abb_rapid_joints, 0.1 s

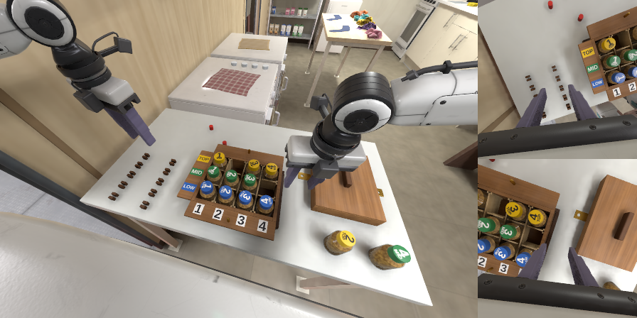R joints 113 27 -112 116 97 -69 75, 401 -78 122, 12 3 -99, 18 -98 -1, 51. L joints 129 77 -118 117 100 -90 26, 395 363 189, 11 -2 -99, -21 -98 0, 51. Torso joints 378. Base. Head 15 51. Camera 143 20 501, 61 16 -78, 26 -97 0
T_ROB_R: MoveAbsJ [113.4,27.2,-112.1,116.2,97.4,-69.2,74.9], vmax, fine, tool0;
T_ROB_R: g_MoveTo 50.9;
T_ROB_L: MoveAbsJ [129.3,77.2,-117.5,117.1,99.6,-90.5,26.4], vmax, fine, tool0;
T_ROB_L: g_MoveTo 50.9;
Set_torso [378.3];
Set_base [0.0,0.0,0.0];
Set_head [14.9,51.1];

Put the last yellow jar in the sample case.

T_ROB_R: MoveAbsJ [115.1,36.0,-113.3,124.5,98.1,-71.0,74.3], vmax, fine, tool0;
T_ROB_L: MoveAbsJ [129.3,77.1,-117.5,117.1,99.6,-90.6,26.4], vmax, fine, tool0;
Set_base [-0.2,0.1,0.0];
Set_head [14.8,51.1];
